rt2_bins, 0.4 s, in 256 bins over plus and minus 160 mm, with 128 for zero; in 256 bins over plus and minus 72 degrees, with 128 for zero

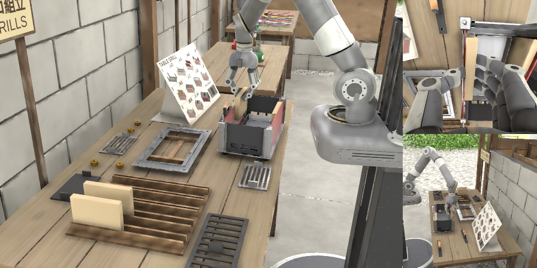R 402 -365 167, 0 0 -100, -98 20 0, 13, tips 0 -19 175, 30 17 177, 0 17 177, -30 17 177. Base. Camera 366 1271 724, 11 -90 -41, -99 -12 1

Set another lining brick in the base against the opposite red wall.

0 127 128 113 121 98 129 255 128 128 128 128 129 129 128 128 128 128 128 128 128 128 128
